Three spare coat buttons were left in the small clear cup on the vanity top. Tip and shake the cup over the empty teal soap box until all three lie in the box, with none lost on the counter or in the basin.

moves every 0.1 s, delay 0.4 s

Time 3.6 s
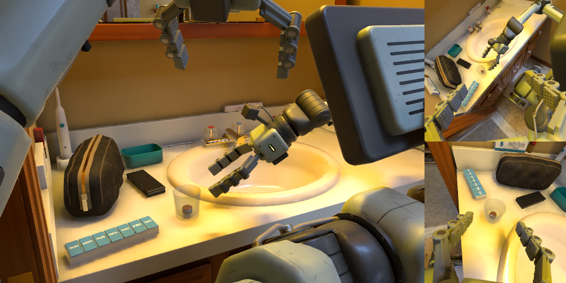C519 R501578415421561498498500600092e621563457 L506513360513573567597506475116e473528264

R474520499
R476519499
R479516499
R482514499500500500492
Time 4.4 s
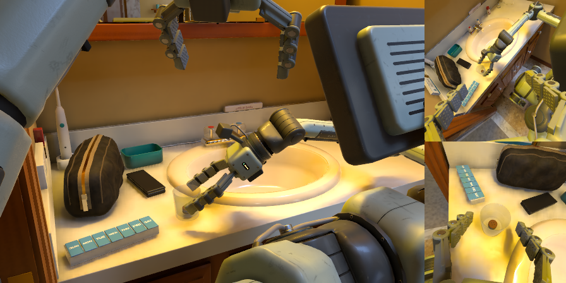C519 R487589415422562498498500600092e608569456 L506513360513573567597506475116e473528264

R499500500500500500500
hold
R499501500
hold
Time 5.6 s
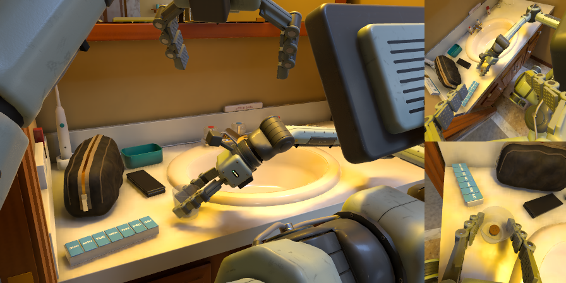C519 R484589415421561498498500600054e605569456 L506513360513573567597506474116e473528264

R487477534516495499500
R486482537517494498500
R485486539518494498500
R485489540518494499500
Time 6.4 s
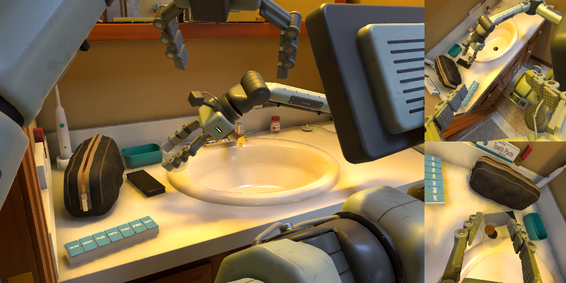C519 R474570440423563511483464592056e600554454 L506513360513573567597506475116e473528264

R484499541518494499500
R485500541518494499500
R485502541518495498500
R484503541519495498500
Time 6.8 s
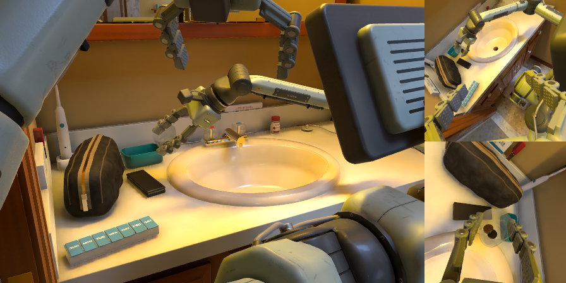C519 R466568461424561522473439574055e596551452 L506513360513573567597506475116e473528264

R484504540519494499500
R485506540518494499500
R485508540517495498500
R486509536517495498500
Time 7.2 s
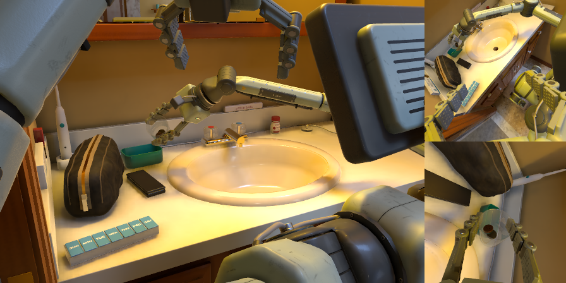C519 R460569476424557530466424555055e590552450 L506513360513573567597506475116e473528264

R488508531515495499500
R493506518509498500500
hold
R500500500
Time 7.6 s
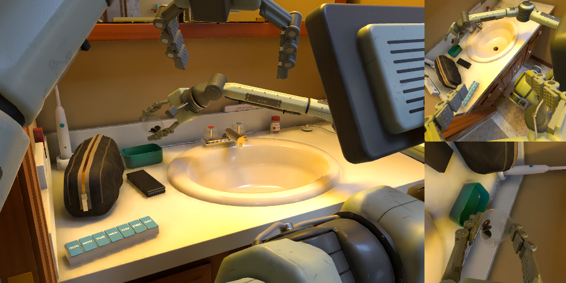C519 R453571494422551537459414531055e582555447 L506513360513573567597506475116e473528264

hold
R499500500501499500500
R495500499505496499500
R491500497510492499500
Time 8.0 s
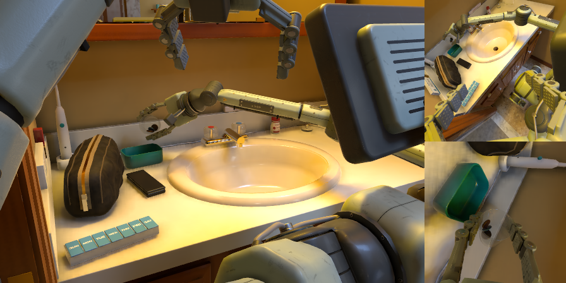C519 R452573498421547540458412523055e579556446 L506513360513573567597506475116e473528264

R490499497513490499500
R491499497513490499500
R492500496512491499500
R492501496513492499500
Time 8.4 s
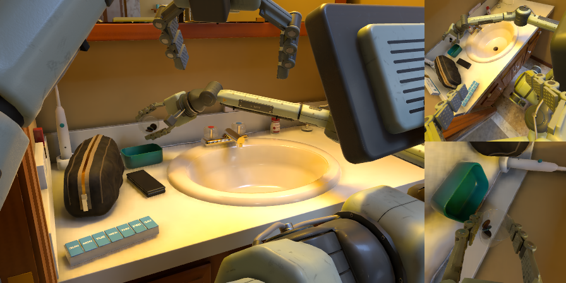C519 R450573498419545538456411513055e578557445 L506513360513573567597506474116e473528264

R493502498514493499500
R494503499515494499500
R495504499515494499500
R496505498515495498500
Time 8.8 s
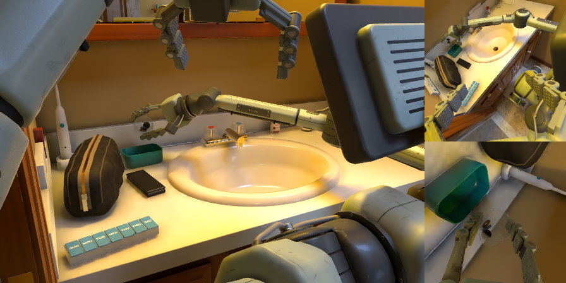C519 R446573496415539535455412489055e577559444 L506513360513573567597506475116e473528264

R498505497515495498500
R499503496515495498500
R500503496515495498500
R500501496514495498500
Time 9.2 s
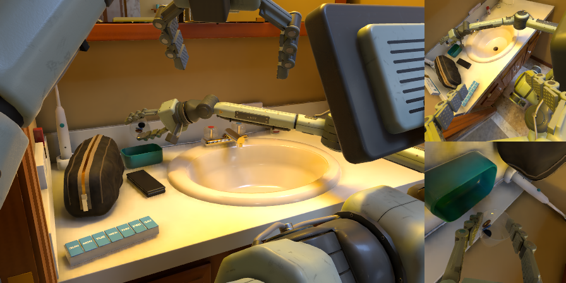C519 R443575496413533536455418465055e576561445 L506513360513573567597506475116e473528264

R499497500508497499500
R497493504
R499498501
R502504497500500500500
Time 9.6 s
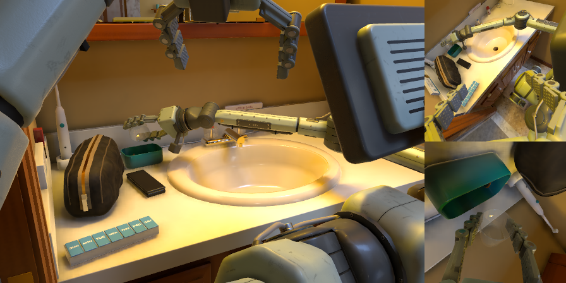C519 R443576494411527536456431443055e579562446 L506513360513573567597506474116e473528264

R501502500
R498496503
R499498500
R502504496499501500500e503496502
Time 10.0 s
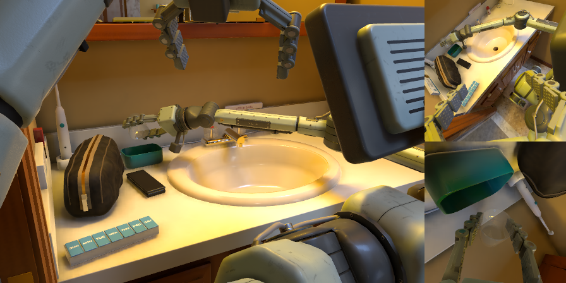C519 R443575494410527535456431442055e579562446 L506513360513573567597506474116e473528264

R503503499491503501500
R502497504482506502500
R502491504478507503500
R503489504477508503500
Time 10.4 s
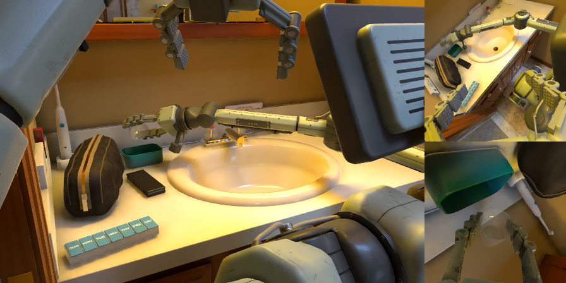C519 R443576494411528536456430444055e578561446 L506513360513573567597506474116e473528264

R506489504478508502500
R509489502478508502500
R511490500478508503500
R513492499478508503500
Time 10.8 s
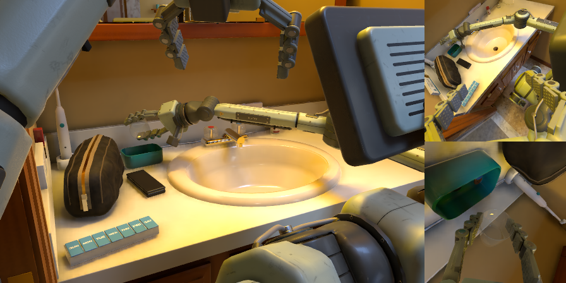C519 R444573496413535535455415472055e577559444 L506513360513573567597506475116e473528264

R512495499478508503500
R509497499478507503500
R504499500478507503500
R501500500479507502500
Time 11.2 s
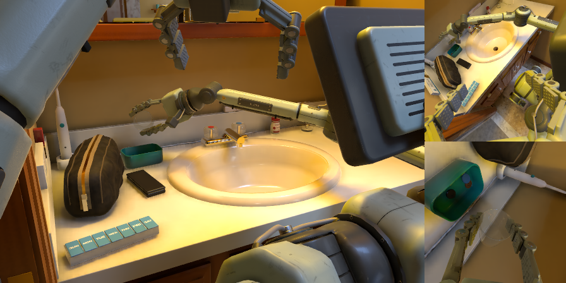C519 R449568496416544532458410512055e578555445 L506513360513573567597506474116e473528264

R500500499487505501500
hold
hold
hold
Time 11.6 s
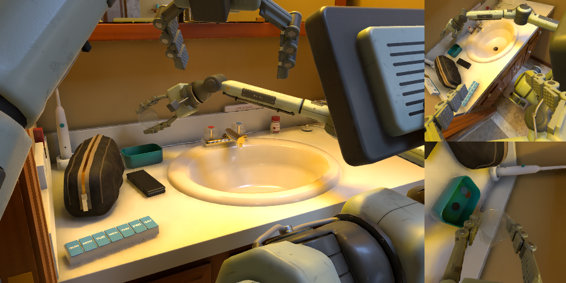C519 R451568496417550526463417542055e577554444 L506513360513573567597506474116e473528264

R506498485494502501500
R512497468488504502500
R517497458486505502500
R519499454484505502500
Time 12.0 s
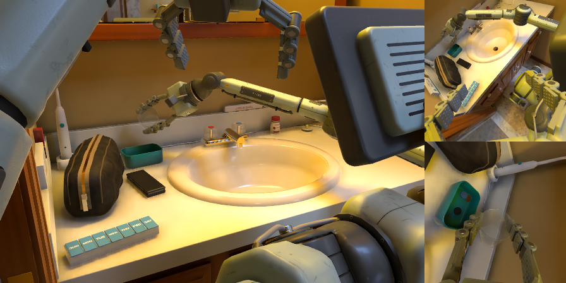C519 R451568496417550526464418545055e577554444 L506513360513573567597506474116e473528264

R519501452483505501500
R519501452482505501500
R519502452482505502500
R519503453483505502500
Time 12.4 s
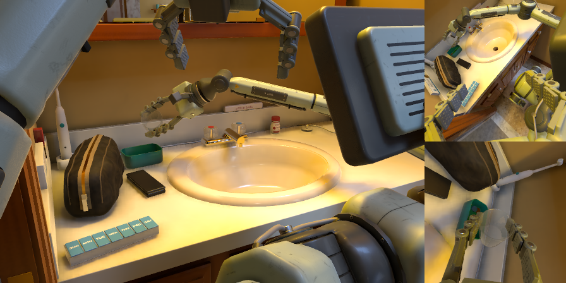C519 R458567479417552522472428563055e591551450 L506513360514573567597505474116e473528264

R518504452483505502500
R518505452483505502500
R518508453483505502500
R518510453482505501500e511505503
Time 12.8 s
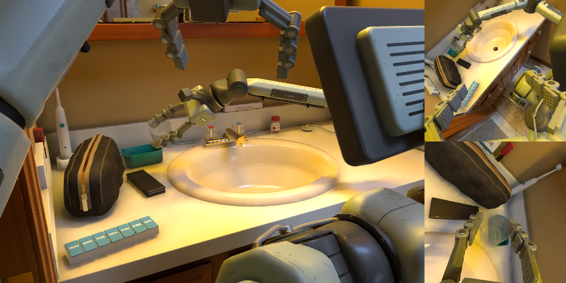C519 R467567456417554514481449584055e601549453 L506513360514573567597505474116e473528264

R517512456483505501500e510507503
R516514458484505502500e508510503
R514516463486504502500
R512518469488503501500
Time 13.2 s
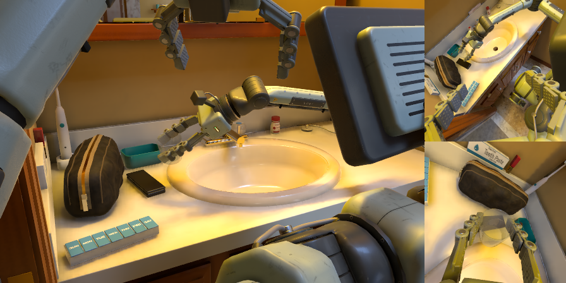C519 R475570438417554508489469594055e607551455 L506513360514573567597506474116e473528264

R509520475491503501500
R507520480494502501500
R505519486497500500500
R503518491
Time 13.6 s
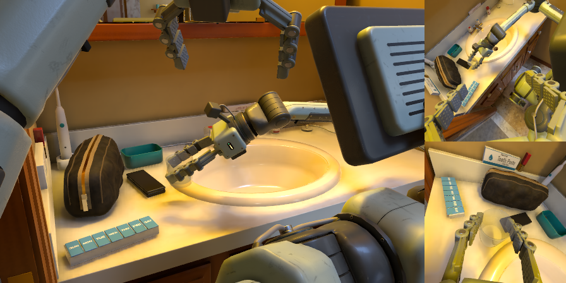C519 R481577421415553502496489599055e609557456 L506513360513573567597506474116e473528264

R502516496499500499500
R501512498
R500507499500500500500
hold
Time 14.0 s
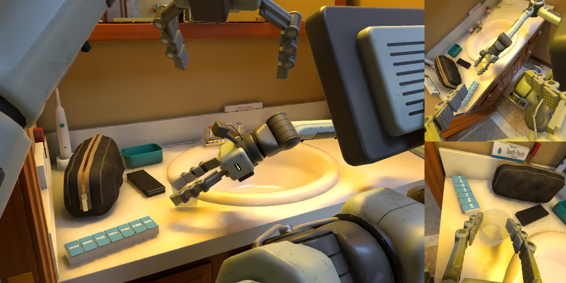C519 R484587415415553501498495600055e609564456 L506513360513573567597506474116e473528264

R500500500
hold
R500500500500500500514
Re501496501
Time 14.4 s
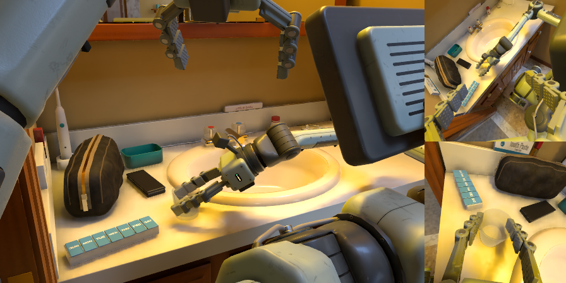C519 R484589414415553501498495600055e609566456 L506513360513573567597506475116e473528264

hold
hold
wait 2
R501499500500500500522
R509494500
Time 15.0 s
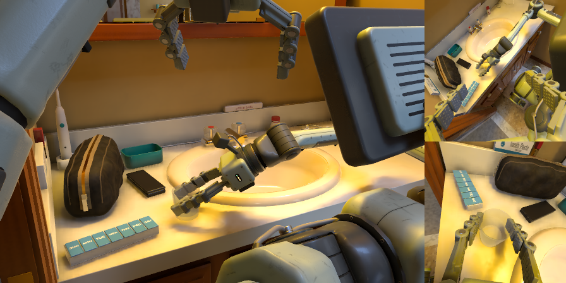C519 R484589414415553501498495600060e609565456 L506513360513573567597506474116e473528264

R517488500
R524483500
R528479500
R530474500
